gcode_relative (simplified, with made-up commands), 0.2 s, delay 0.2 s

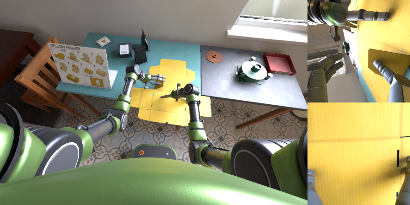R 533 -139 778, 24 -3 -97, -4 -100 2, 126, tips 0 -104 126, 12 102 129, -12 103 128. L 624 -22 869, 7 -93 -35, 20 36 -91, 72, tips 0 45 146, 12 -44 147, -12 -44 147. Base. Camera 90 4 1622, 43 2 -90, 5 -100 0

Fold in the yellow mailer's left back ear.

T2 G91 G1 X0.7 Y5.2 Z9.0 A0.0 B0.0 C0.0 S72.0
